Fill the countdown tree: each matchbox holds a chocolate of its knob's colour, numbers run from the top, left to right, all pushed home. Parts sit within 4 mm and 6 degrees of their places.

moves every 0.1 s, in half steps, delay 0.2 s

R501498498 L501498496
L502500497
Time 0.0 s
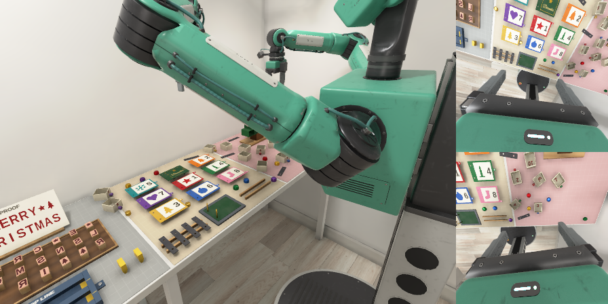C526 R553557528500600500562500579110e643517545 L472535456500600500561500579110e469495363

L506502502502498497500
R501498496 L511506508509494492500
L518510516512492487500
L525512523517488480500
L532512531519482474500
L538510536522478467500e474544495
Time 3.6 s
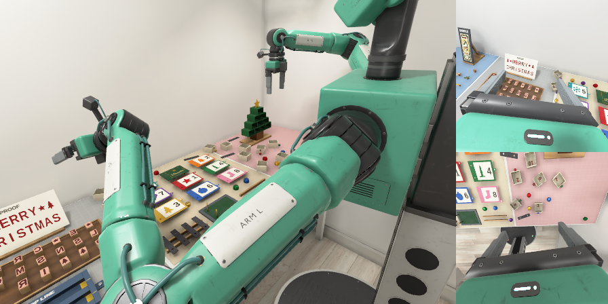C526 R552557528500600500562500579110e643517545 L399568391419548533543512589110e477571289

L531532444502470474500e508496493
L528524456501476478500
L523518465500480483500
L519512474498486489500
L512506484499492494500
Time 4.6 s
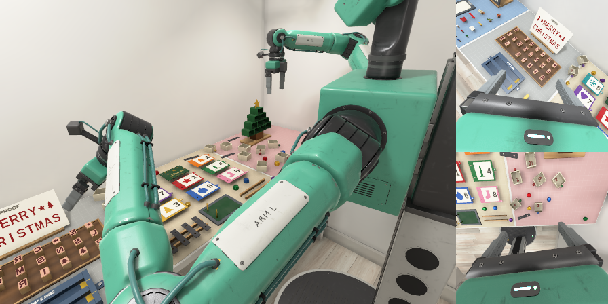C526 R552557528500600500562500579110e643517545 L409580373430571510514500599110e480566284

hold
L503496500
L504494498
L504496498
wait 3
R503492500 L503492500
R503478500e497480500 L503478500e495494506
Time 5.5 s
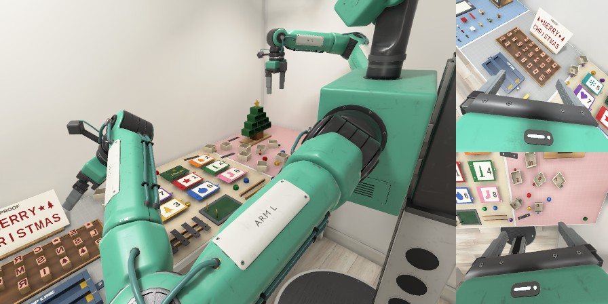C526 R552557528500600500562500579110e643517545 L409579373430570510514500599110e480566284

R503464500e497464500 L503462500e496474505
R503452500e496456499 L504452498e495464506
R503450500e496460499 L504450498e494470508
R501458498e494462501 L501458498e495472506
R501462498e496462502 L500460500e496468505
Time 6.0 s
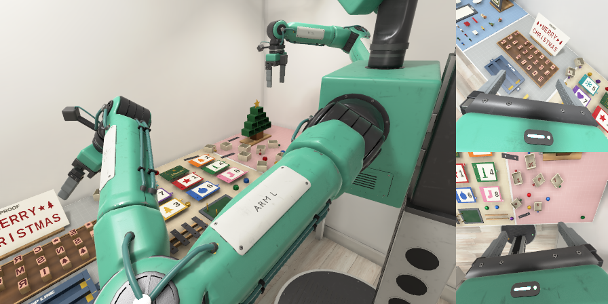C526 R552548528500600500562500579110e643511545 L409571373430570510514500599110e480560284

R503458500e497460500 L503458500e496464505
R504460501e497460500 L504460498e498466503
R503462500e497460500 L504460498e498466503
R503462500e497462500 L503460500e496466505
R503466500e497464500 L503466500e498468503
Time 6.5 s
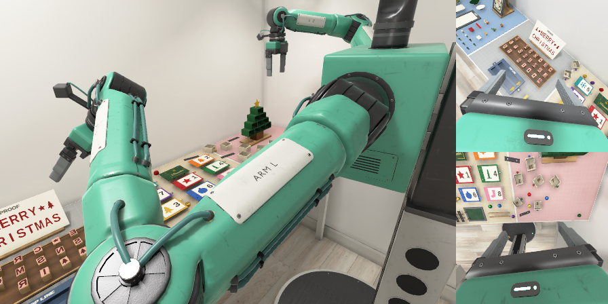C526 R552538528500600500562500579110e643500545 L409560373430571509514500599110e480550285

R503478500e498470503 L503480500e500470500
hold
hold
L501498498
hold
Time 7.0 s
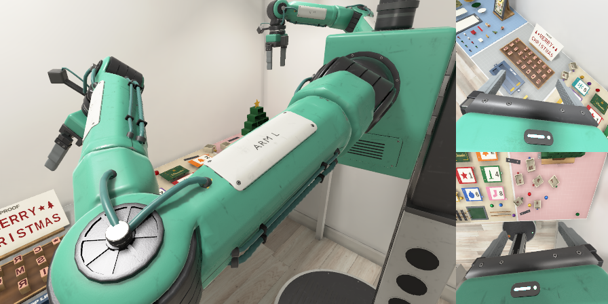C526 R552532528500600500562500578110e643492545 L409554373430571509514500599110e480541284

hold
B500500498
B500501493
B501502484
B502503475
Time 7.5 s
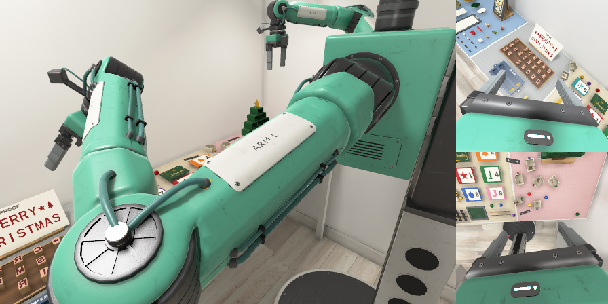C526 R553532528500600500563500578110e644492544 L409554374430570510515500599110e479541285

B503504467
B503506459
B503507450
B504507443
B504507438
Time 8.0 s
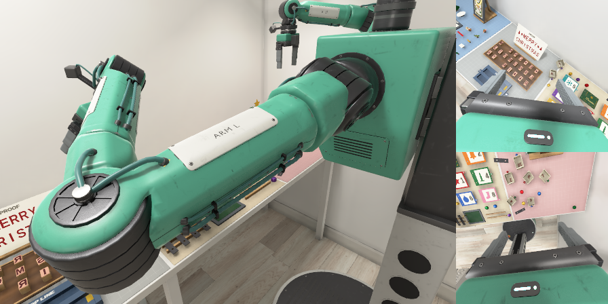C526 R570532533500600500573500569110e662492536 L405554400432571520528500596110e463541302

B505508433
B505509427
B506510423
B506510421
B506510420
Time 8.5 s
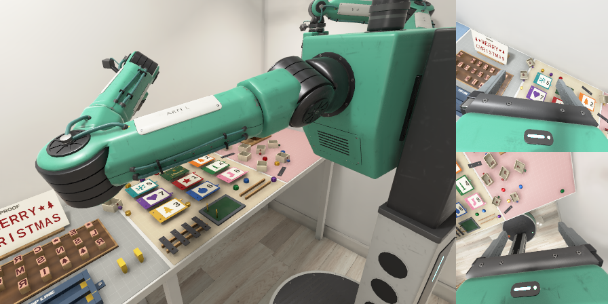C526 R603532535500600500588500547110e692492514 L409554450439571537552500585110e439541340

B506510419
B506510419
B506509420
B505509422
B505509425
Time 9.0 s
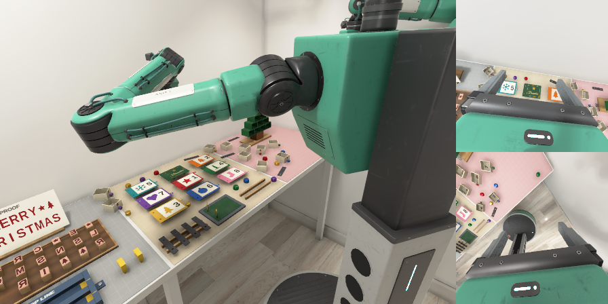C526 R640532526500600500598500518110e719492480 L430554504453571553576500566110e425541391

B505509430
B505508436
B504507441
B503507447
B503506455
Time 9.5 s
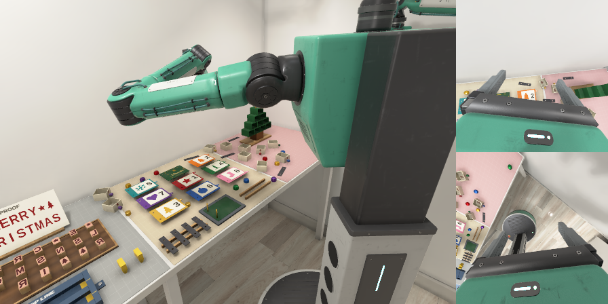C526 R668532511500600500600500492110e733492445 L460554544469571564590500544110e426541435

B503505463
B502503472
B501502480
B501501489
hold
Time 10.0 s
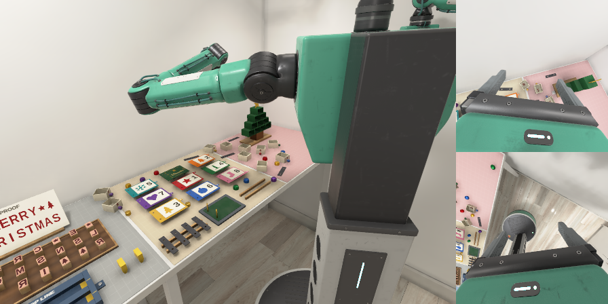C526 R681532500500600500598500479110e736492427 L478554560477571567595500532110e430541456

hold
hold
hold
hold
L508512493496504499464
L515528489492510497500
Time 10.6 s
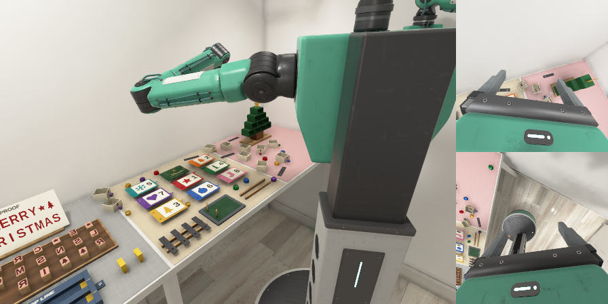C526 R681532500500600500598500479110e736492426 L479554561478570567595500531110e431541457

L526552485486518495500
L535570479481524496500
L541580475478528496500
L542582474477530498500
L541584475476530499500
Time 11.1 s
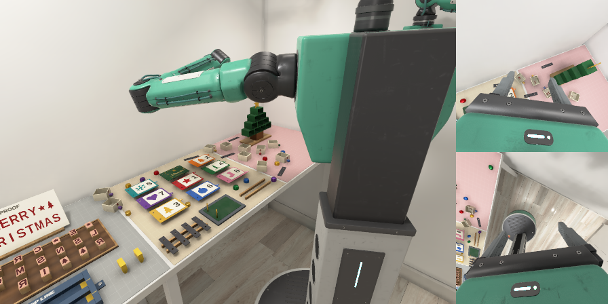C526 R681532500500600500598500479110e736492426 L486567557490579561599500517074e430542455

L541584475476530499500
L540582472476530499500
L540582472474528501500
L537582473475528504500
L537582473476530505500
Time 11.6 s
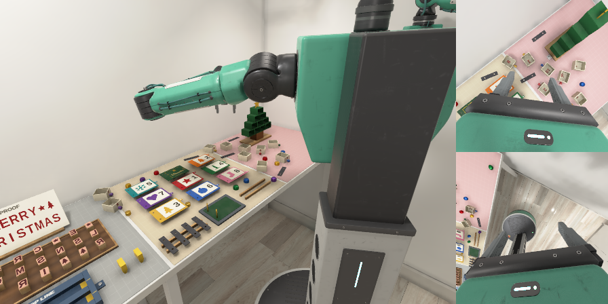C526 R681532500500600500598500479110e736492426 L497591551505591542599500488074e433552458

L537582473478530506500
L537582473477528508500
L536580472477528508500
L535580473478528509500
L533578475479528512500
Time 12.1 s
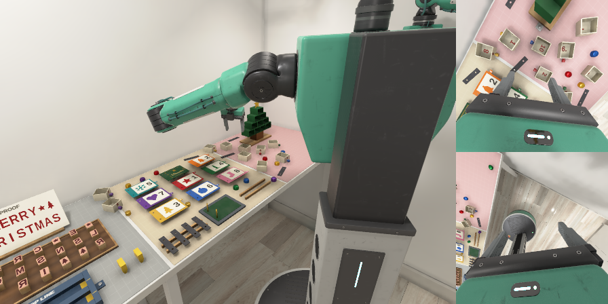C526 R681532500500600500598500479110e736492426 L507614544508598519592500461074e441566465

L532572476482526511500
L524556481486520509500
L515534486491514506500
L506514492
hold
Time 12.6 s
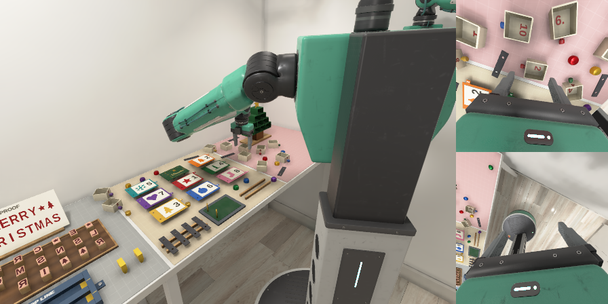C526 R681532500500600500598500479110e736492426 L516633538501600501580500441074e450576470

hold
hold
hold
hold
L504512498500498503500
L507526498500496503500
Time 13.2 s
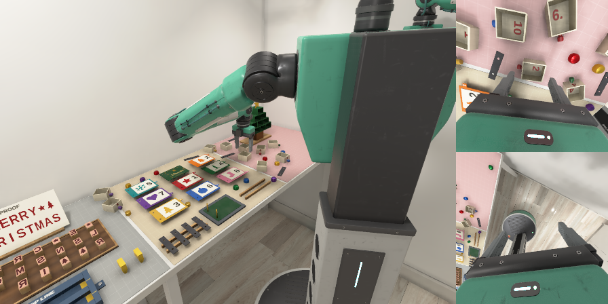C526 R681532500500600500598500479110e736492426 L516634538501600500579500439074e450576470

L505530496500496500500
L502528497
L500522497
L500514497
hold
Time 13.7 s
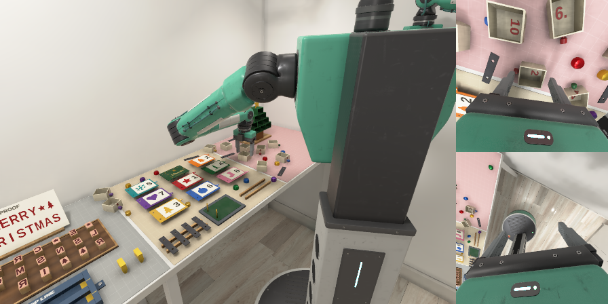C526 R681532500500600500598500479110e736492426 L517641538500600500581500441074e452579470

L501500498
L500498500500500500477
hold
L500498497
hold
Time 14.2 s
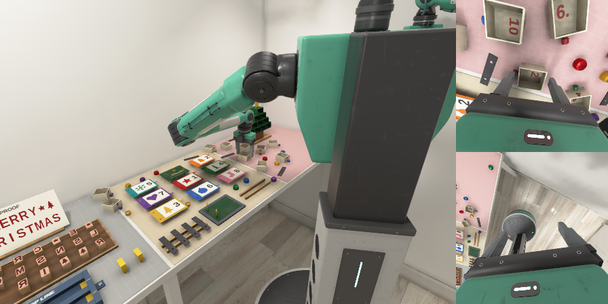C526 R681532500500600500598500479110e736492426 L517642538500600500581500441062e453580470

hold
hold
L498482499
L500462500
L500448500
L498444499500496500500
